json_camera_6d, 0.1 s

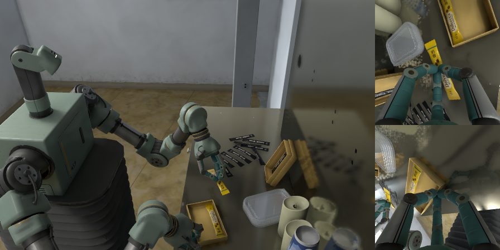R 19 346 985, 45 45 77, -84 50 20, 1, tips 0 -10 147, 7 4 146, -7 3 146. L 110 184 1131, 38 92 12, -90 39 -19, 2, tips 0 10 145, 8 -4 144, -8 -5 145. Camera 858, -3 -83 -55
{"right": {"position": [0.019, 0.346, 0.985], "rotation": [0.298, 0.736, -0.608, -0.842, 0.503, 0.195], "gripper": 0.001, "thumb": [0.000, -0.010, 0.147], "index": [0.007, 0.004, 0.146], "middle": [-0.007, 0.003, 0.146]}, "left": {"position": [0.110, 0.184, 1.131], "rotation": [0.217, 0.034, -0.975, -0.901, 0.392, -0.187], "gripper": 0.002, "thumb": [0.000, 0.010, 0.145], "index": [0.008, -0.004, 0.144], "middle": [-0.008, -0.005, 0.145]}}

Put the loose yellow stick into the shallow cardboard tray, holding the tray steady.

{"right": {"position": [0.019, 0.347, 0.986], "rotation": [0.297, 0.735, -0.609, -0.844, 0.501, 0.192], "gripper": 0.000, "thumb": [0.000, -0.006, 0.146], "index": [0.004, 0.002, 0.144], "middle": [-0.004, 0.002, 0.144]}, "left": {"position": [0.084, 0.223, 1.079], "rotation": [0.175, 0.040, -0.984, -0.926, 0.348, -0.150], "gripper": 0.000, "thumb": [0.000, 0.009, 0.145], "index": [0.007, -0.004, 0.144], "middle": [-0.007, -0.004, 0.144]}}
